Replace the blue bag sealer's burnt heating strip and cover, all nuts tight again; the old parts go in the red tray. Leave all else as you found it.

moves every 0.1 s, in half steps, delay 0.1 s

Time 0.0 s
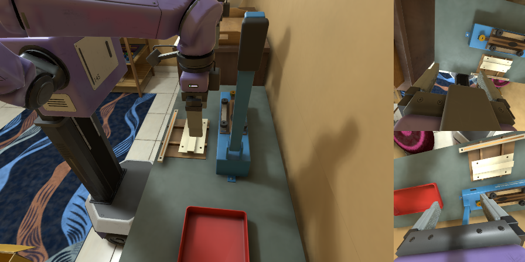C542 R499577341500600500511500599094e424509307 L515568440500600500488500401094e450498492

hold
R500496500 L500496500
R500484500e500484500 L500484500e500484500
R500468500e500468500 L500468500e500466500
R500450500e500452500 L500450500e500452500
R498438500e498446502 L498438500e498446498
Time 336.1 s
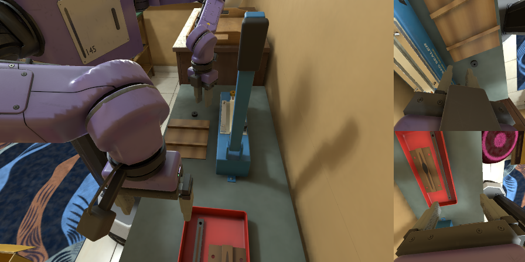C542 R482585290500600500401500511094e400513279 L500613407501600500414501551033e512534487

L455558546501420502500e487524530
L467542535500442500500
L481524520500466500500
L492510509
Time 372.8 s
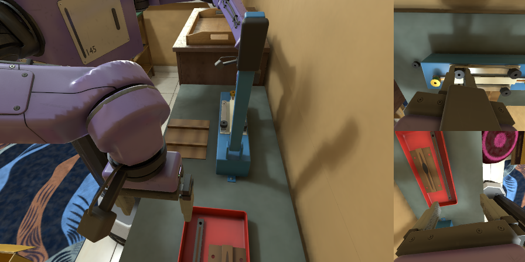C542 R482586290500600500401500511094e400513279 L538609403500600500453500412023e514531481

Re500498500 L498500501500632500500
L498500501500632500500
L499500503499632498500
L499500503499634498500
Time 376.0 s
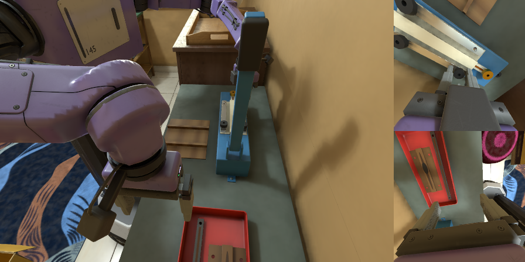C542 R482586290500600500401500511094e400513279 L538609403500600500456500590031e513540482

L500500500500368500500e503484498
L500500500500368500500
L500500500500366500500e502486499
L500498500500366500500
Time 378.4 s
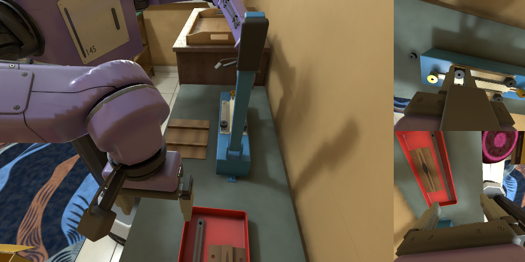C542 R482586290500600500401500511094e400513279 L538609403500600500472500404024e515530480

L498498501500632500500e497526506
Re502502499 L498498501500634500500
L498498501500634500500
L498498501500632500500
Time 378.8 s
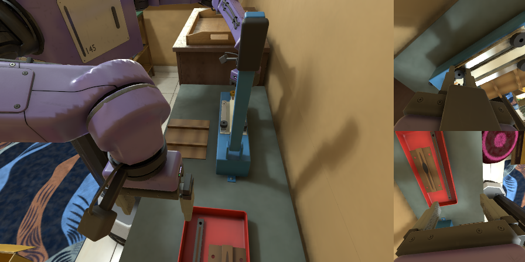C542 R482586290500600500401500511094e400513279 L538609403500600500411500455024e514535481

L500498500500632500500
L500498500500632500500e497514504
L500498500500632500500
L500498500500632500500e496522505
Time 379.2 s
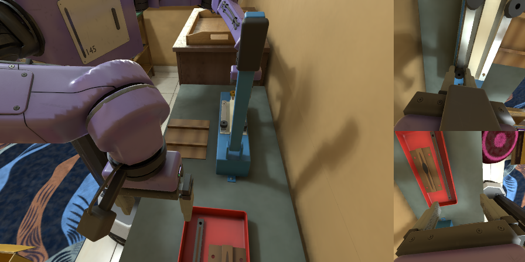C542 R482585290500600500401500511094e400513279 L538609403500600500405500533024e514537481

L500498500500632500500
L498498501500632500500
L498498501500632500500e497514504
L498498501500634500500
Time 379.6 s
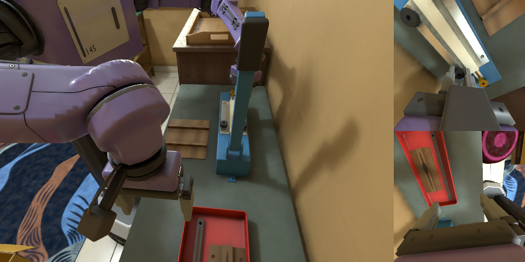C542 R482586290500600500401500511094e400513279 L538609403500600500458500591024e513540482

L500498500500634500500e497522502
L500498500500634500500
L500498500500632500500e496520500
L500498500500632500500
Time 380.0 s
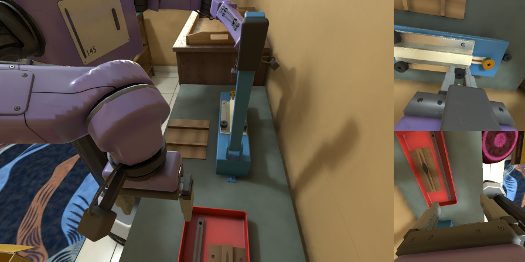C542 R482585290500600500401500511094e400513279 L538609403500600500537500593024e513543482

L500498500500632500500e496518500
L500498500500624500500
L500498500500588500500
hold
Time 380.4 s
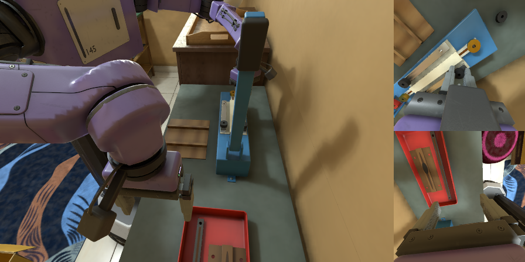C542 R482586290500600500401500511094e400513279 L538609403500600500589500545024e512546482

hold
hold
hold
L500498500500456500510e499500503
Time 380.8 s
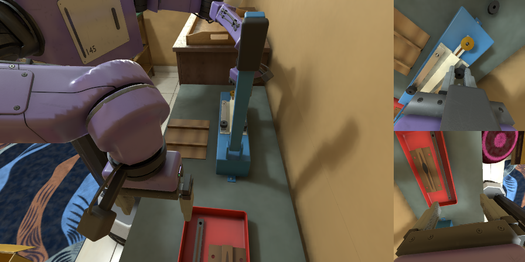C542 R482586290500600500401500511094e400513279 L538609403500600500592500539024e512546482

L500498500500412500508
L498498501500378500500
L498500501500370500500e503486501
L498500501500368500500
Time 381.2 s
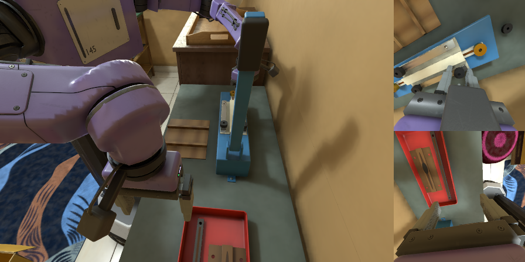C542 R482586290500600500401500511094e400513279 L538609403500600500552500585034e513544483

L500500500500368500500
L500500500500368500500e503484498
L500500500500368500500
L500500500501368502500e503490496
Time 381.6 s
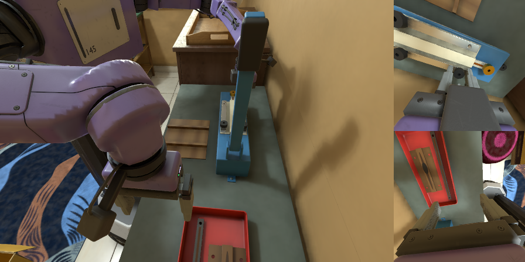C542 R482586290500600500401500511094e400513279 L537609403500600499475501597032e513541482

L500500500501368502500
L500500500500366500500e503488496
L500500500500366500500
L500500500500368500500
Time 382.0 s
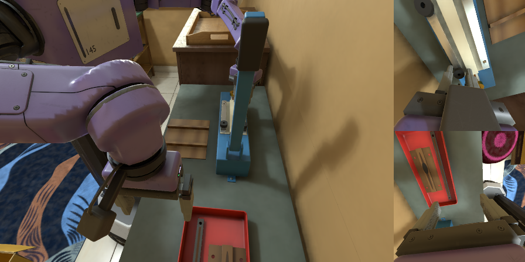C542 R482586290500600500401500511094e400513279 L537609403500600500412500548032e514538482

L500500500500368500500e503484496
L500500500500368500500
L500500500500368500500
L499500503501368502500e503482496
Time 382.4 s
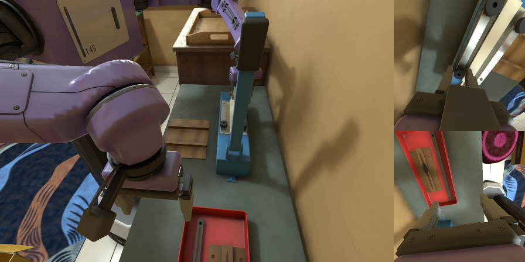C542 R482586290500600500401500511094e400513279 L537609403501600500405500470032e514535481

L501498502500368500500
L500500500500368500500e503484496
Re500500500 L499498498500368500500
L500500500498368501500e501484497
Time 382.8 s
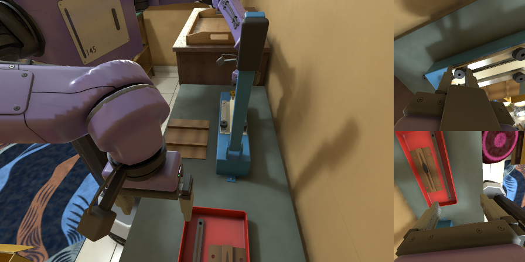C542 R482586290500600500401500511094e400514279 L537609403500600500455500411032e514531480

L500498500500368500500
L499502503500368500500e501486497
L500500500500368500500
L500500500500366500500e500480496
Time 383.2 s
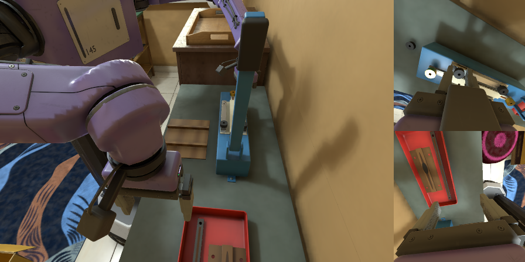C542 R482585290500600500401500511094e400513279 L537609403500600500534500406032e515528479

L500500500500382500487
L500498500500456500500e500498500
L500498500500544500500
L500498500500604500500
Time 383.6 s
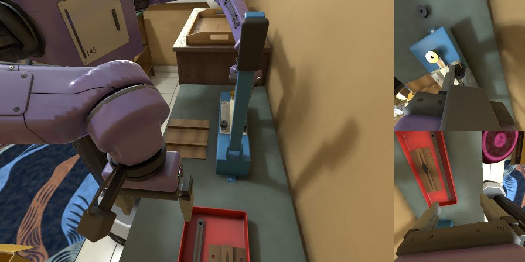C542 R482585290500600500401500511094e400513279 L538609403500600500564500423024e515526479

L500498500500628500500e499522510
L500498500500632500500
L498498501500632500500
Re500502500 L498498501500632500500e498520508
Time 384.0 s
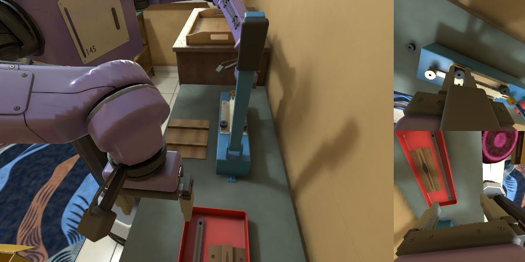C542 R482586290500600500401500511094e400513279 L538609403500600500491500400024e515530480

L498498501500632500500
L498498501500632500500e498522508
Re503498501 L498498501500632500500
L498498501500634500500e497524506
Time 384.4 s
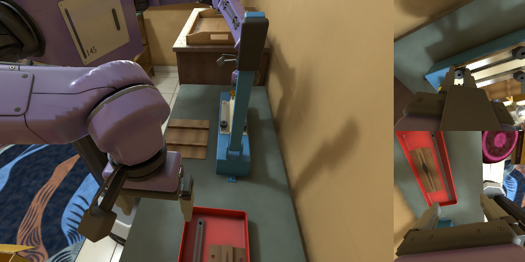C542 R482586290500600500401500511094e400514279 L538609403500600500422500437024e514533481

L498498501500634500500
L498498501500632500500e497520504
L498498501500632500500
L498498501500632500500e497518504
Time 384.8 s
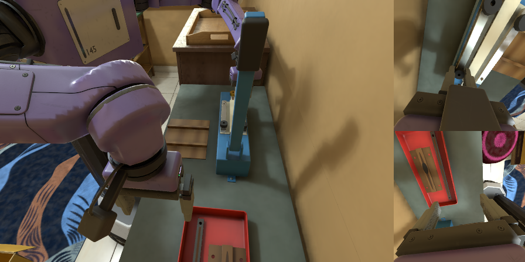C542 R482586290500600500401500511094e400513279 L538609403500600500401500513024e514537482

L498498501500632500500
L500498500500632500500e497520502
L500498500500632500500
L500498500500632500500e497520502
